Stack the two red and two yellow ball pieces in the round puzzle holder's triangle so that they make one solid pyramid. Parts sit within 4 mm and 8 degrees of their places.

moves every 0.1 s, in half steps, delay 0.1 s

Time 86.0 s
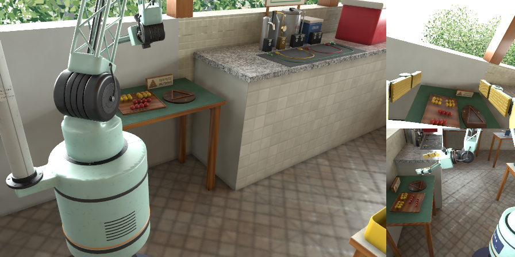C528 R433585648465528589590486540176e455447545

hold
B504500500
B515500500
B530500500
B544500500
B552500500
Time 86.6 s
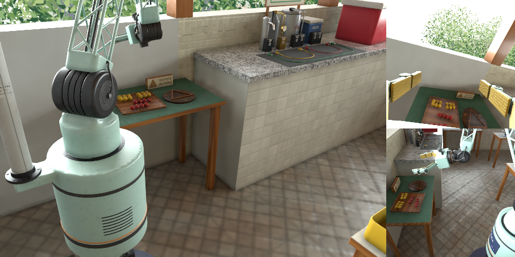C528 R429585655464528589590486540176e452447550

B554500500
B551500500
B543500500
B532500500
B517500500
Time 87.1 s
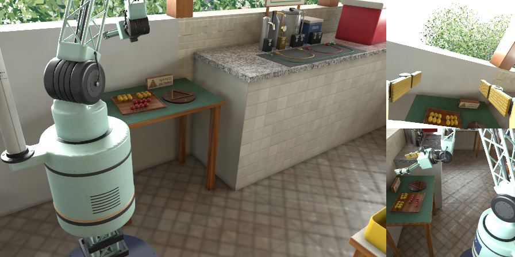C528 R414585678465528589590486540176e437447573

hold
hold
hold
hold
hold
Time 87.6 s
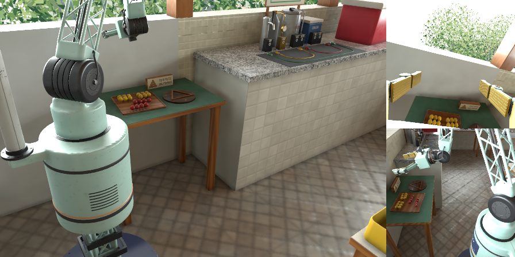C528 R413585679465528589590486540176e435447576

R503510500499500502460
R506524502497500500460
R513546506494502500460
R517566504492502501460
R522586506490500499471
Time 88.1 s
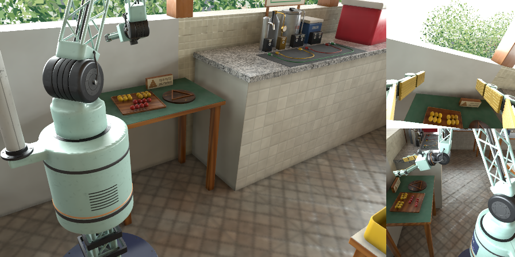C528 R415592680465530589591487540153e436449580

R526596507487500497500
R527598508486500495500
R527598505484502494500
R526598507483502496500
R523598507480502496500
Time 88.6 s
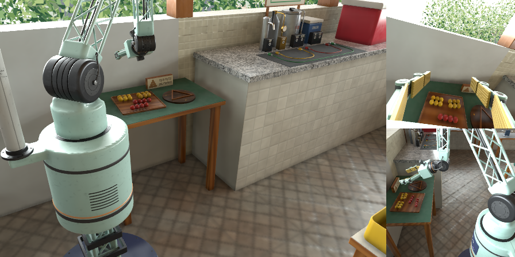C528 R422618682466541585590489541132e446464597

R525598508476502495500
R523600507474502493500
R526598507474504493500
R526598510473506495500
R522598508471506493500
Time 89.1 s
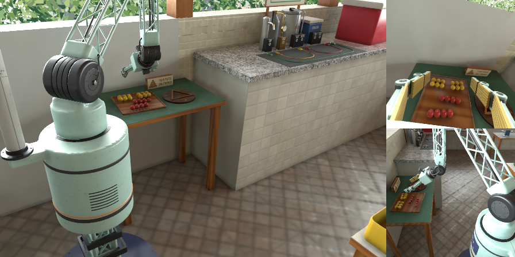C528 R429645684468558575591495542132e451477609

R521598510473506492500
R519596511475504492500
R515590510478504492500
R509572511482504493500
R503552508488504495500
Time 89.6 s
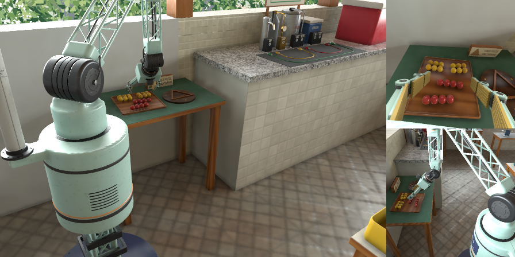C528 R433671687472573563591500540132e452490619

R503530505
R500514503497500497500
R499504502
hold
hold
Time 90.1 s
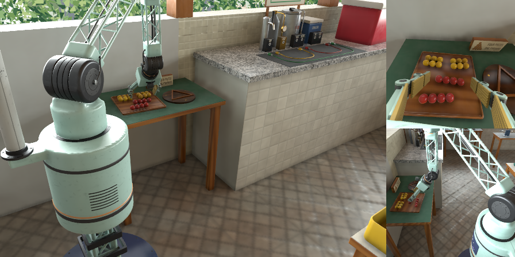C528 R434676688474576560592500540132e451495623

hold
R499508504
R495520509
R494536513
R493546515
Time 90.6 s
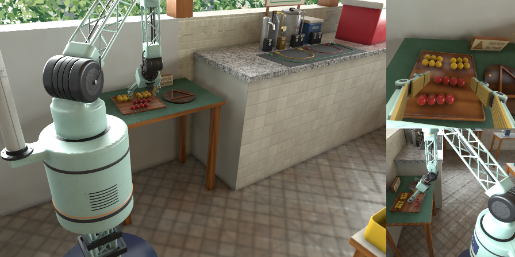C528 R433679690474576560592500540132e451497625

R494542516
R495530512501502498460
R499514504501502498460
R500508500500500500460
R500504500500500500460
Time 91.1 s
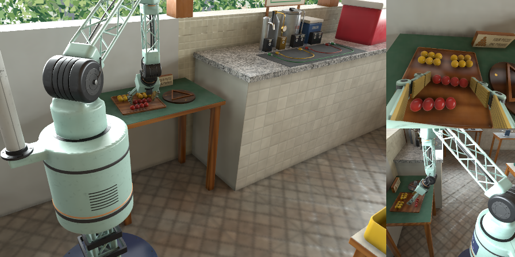C528 R432688693474576560592500540123e450506630

R500500500500500500460
R500500500500500500490
R500500500500500500490
R500500500500500500490
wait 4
R502490501
R506478502
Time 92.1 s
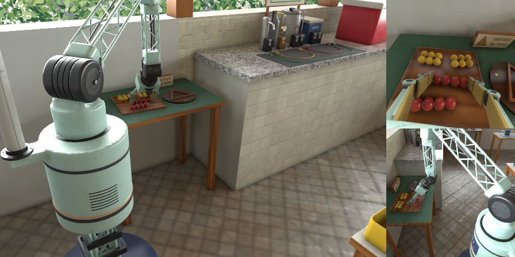C528 R432688693474576560592500540114e450506630

R518462507496498499500
R532452515489494498500
R545454521484492497500
R551466523484492497500
R553476525486494495500
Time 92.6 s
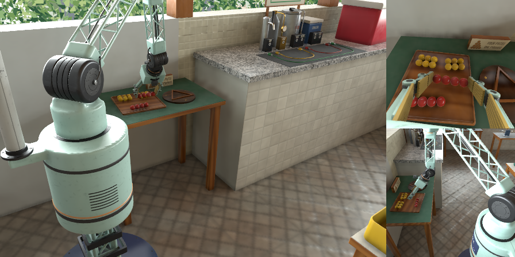C528 R439677696473580553590502543114e452496623

R554480523487496494500
R551484523487496491500
R550488525488496492500
R548490524489498491500
R550492522491498492500
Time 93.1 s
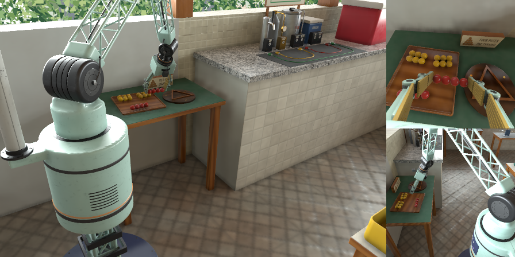C528 R453673702474587541588503548114e456493620

R550494522491496492500
R551496523489496491500
R550498525489498491500
R550500525488498489500
R550502525486496488500
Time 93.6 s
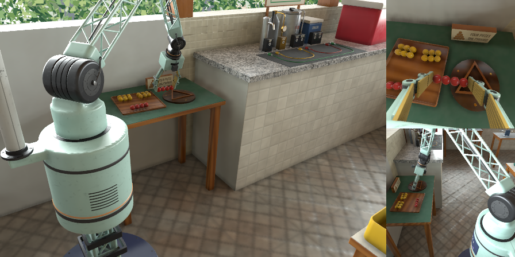C528 R467672709479593531586503551114e460495620

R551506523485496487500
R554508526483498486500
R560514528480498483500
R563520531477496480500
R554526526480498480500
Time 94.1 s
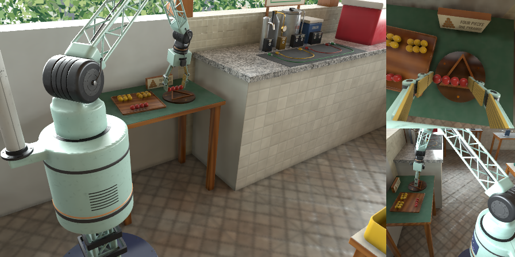C528 R482674716488598514584502554114e462505626

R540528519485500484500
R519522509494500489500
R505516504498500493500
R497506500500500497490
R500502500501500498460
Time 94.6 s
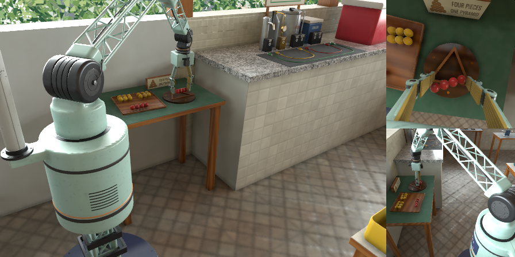C528 R490679719497600504584500554104e461517633

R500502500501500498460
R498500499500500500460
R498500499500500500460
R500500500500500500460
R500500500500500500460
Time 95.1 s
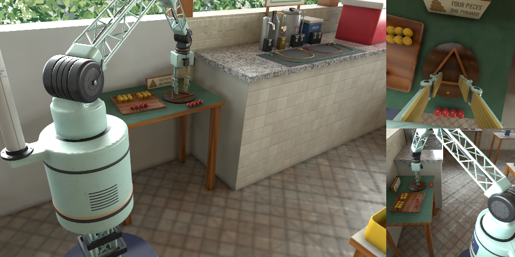C528 R490679719497600505584500554049e461517633

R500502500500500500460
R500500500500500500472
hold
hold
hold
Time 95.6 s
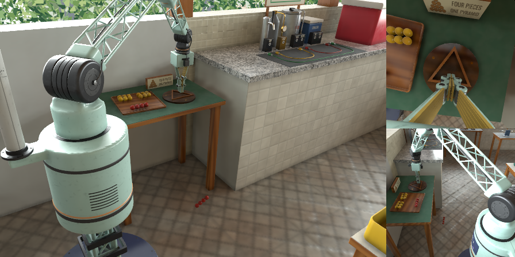C528 R490680719497600504584500554000e461517633

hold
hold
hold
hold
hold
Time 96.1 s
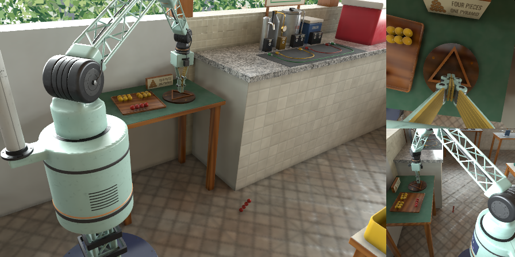C528 R490680719497600504584500554000e461517633

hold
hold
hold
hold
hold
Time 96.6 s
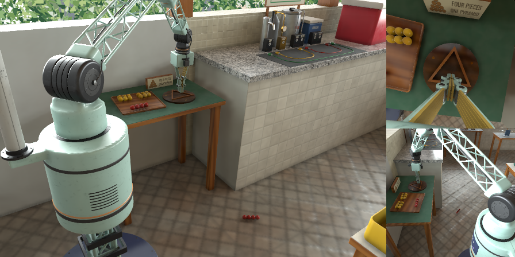C528 R490680719497600504584500554000e461517633

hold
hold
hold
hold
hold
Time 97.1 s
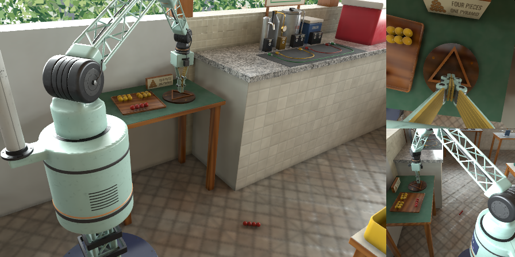C528 R490680719497600504584500554000e461517633

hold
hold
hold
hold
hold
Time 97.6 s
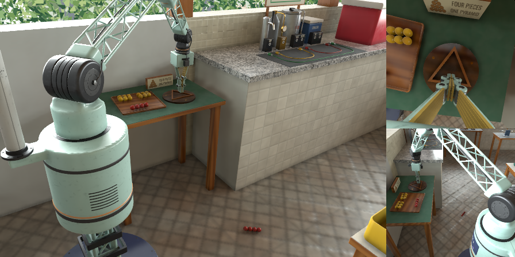C528 R490680719497600504584500554000e461517633

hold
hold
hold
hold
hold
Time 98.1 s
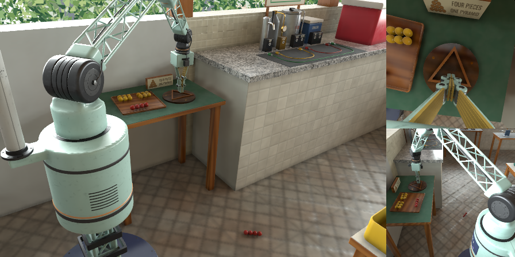C528 R490680719497600504584500554000e461517633

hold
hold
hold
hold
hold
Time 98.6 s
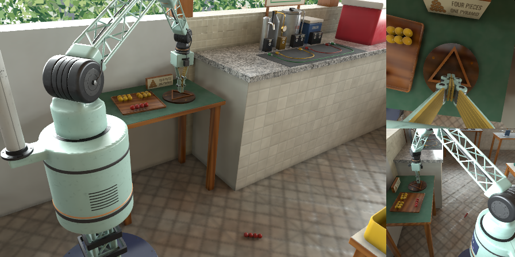C528 R490680719497600504584500554000e461517633

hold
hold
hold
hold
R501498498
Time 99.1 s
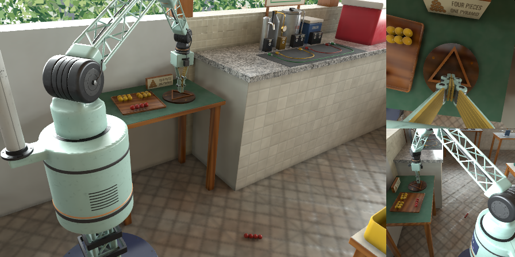C528 R490680719497600504584500554000e461517633

R507494492
R517490483500502500500
R535480469500504500500
R552472455500504500540
R566468443500502500540
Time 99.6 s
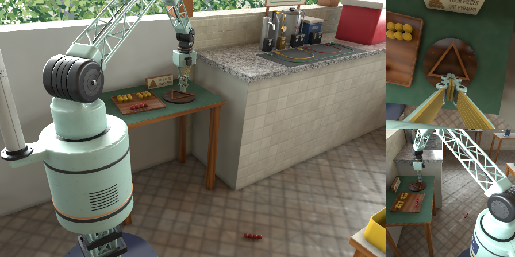C528 R495676715498600505585499553000e463514630

R573468434498500499540
R577472429500496497540
R579476428501492496534
R578484425501490496500
R578488425500488494500
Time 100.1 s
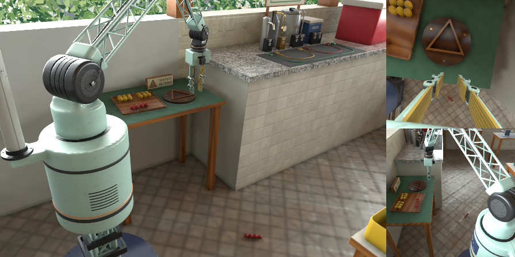C528 R515669696500600507583496555052e474502618

R577494427501484493500
R578502425502482491500
R577508421505482491500
R574516424505482491500
R573522426505480488500
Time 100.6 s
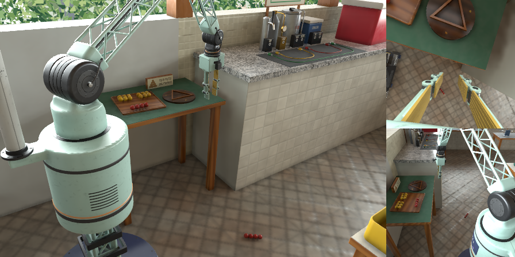C528 R536669676504599512573489567052e487495605

R573528426506480487500
R569534424506482487500
R567540426505484486500
R565548429503484484500
R560552431503486484500
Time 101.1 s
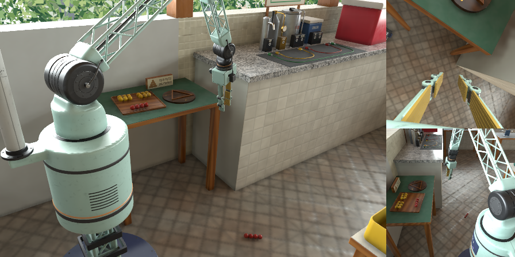C528 R555678656512597520558477578052e501496594

R549548444500490484500
R537540455498492487500
R530538462498494487500
R534548455498494487500
R542562446496492483500
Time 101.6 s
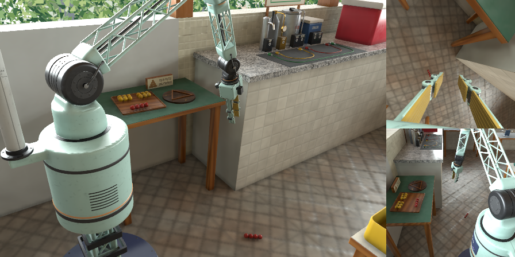C528 R567690643521595522547471583052e511502590

R548574439495490482500
R547584437490490481500
R543586442487490478500
R540590445484492478500
R538592448485492481500
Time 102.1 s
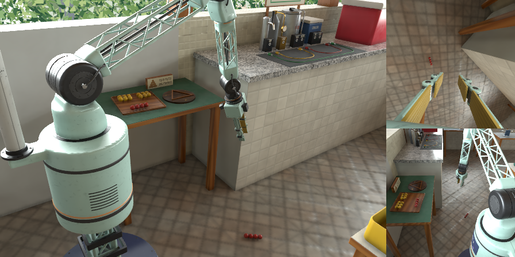C528 R580711628533593518534471589052e522518589

R535592454483492483500
R532596457482492481500
R530598462482492481500
R527600466482494484500
R526602467482494487500
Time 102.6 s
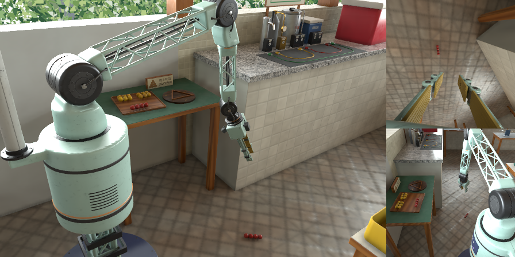C528 R589736617545589507522481596052e531543593

R523602470484494488500
R521604473485494487500
R517604475486494488500
R515606476488494489500
R516606479489494491500
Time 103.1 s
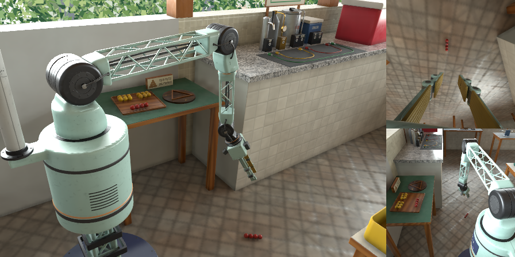C528 R595764609552586498515493599052e535572597

R513608482491494492500
R513606485494496492500
R510608485495496493500
R509610487495496493500
R508608488498496493500
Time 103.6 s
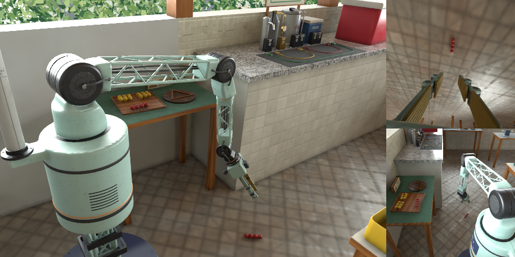C528 R599792604556583493511501599052e535603596

R505608491501496493500
R504604493502498491500
R501594496504498493500
R500574497505498494500
R501548498
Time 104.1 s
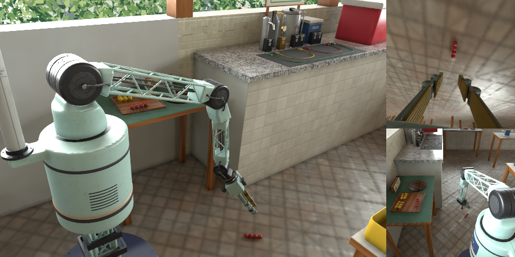C528 R601819601560580492510502599052e530634591

R502528501
R500512503503498497500
hold
hold
R500502500
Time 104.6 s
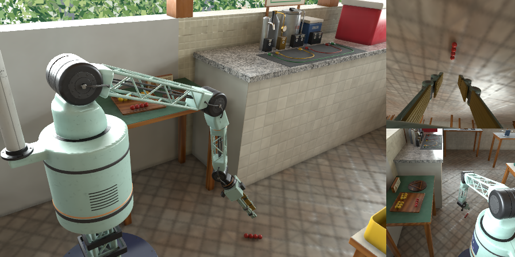C528 R601824601562579494510500600052e527643589

hold
R500504500
R500512500e500510500
R498526499e502524501
R498538499e502536501
